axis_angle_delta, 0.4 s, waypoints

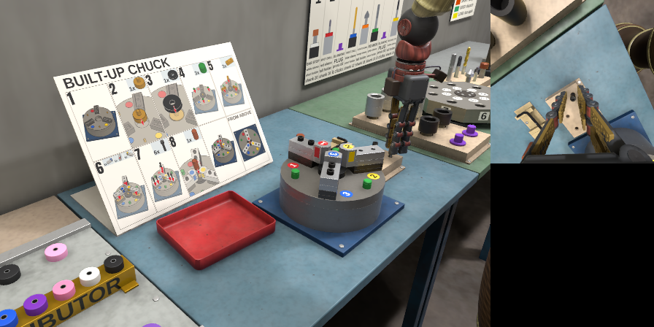R 512 -31 65, 0 0 -100, -95 30 0, 24. Camera -93 780 507, 75 -47 -47, -53 -85 1

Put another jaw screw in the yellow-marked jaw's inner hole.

position: -0.1 0.0 -0.1; rotation: -0.50 -0.54 0.67 0.1; gripper: 0.0
